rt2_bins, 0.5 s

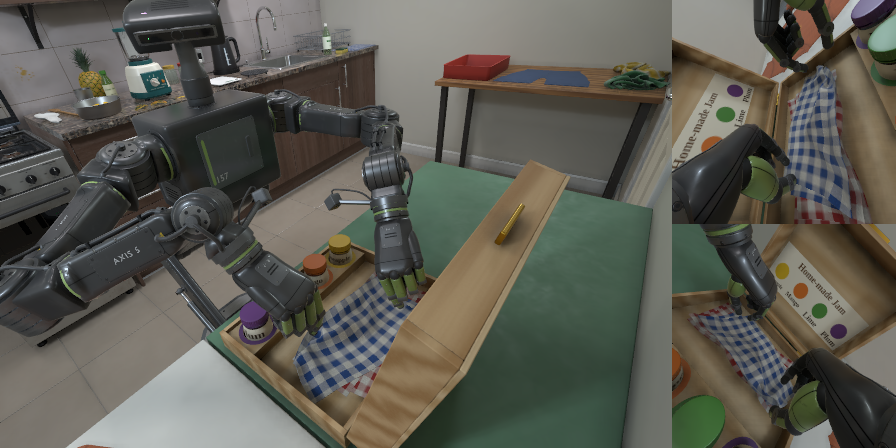R 524 -224 81, 0 0 -100, 96 26 0, 20, tips 15 22 124, 15 71 126, 7 44 74, -10 40 66, -21 39 59. L 608 -57 50, 23 9 -97, -50 87 -4, 5, tips 15 -33 124, 16 -61 126, 6 -43 74, -10 -40 66, -21 -39 59. Base. Camera 821 -439 505, -56 61 -56, 77 63 -8

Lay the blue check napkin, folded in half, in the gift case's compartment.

0 128 128 128 128 128 128 201 128 128 128 128 128 128 128 128 128 128 128 128 128 128 128 152 123 118 143 115 74 241 128 128 128 128 128 128 128 128 128 128 128 128 128 128 128 128 128 128
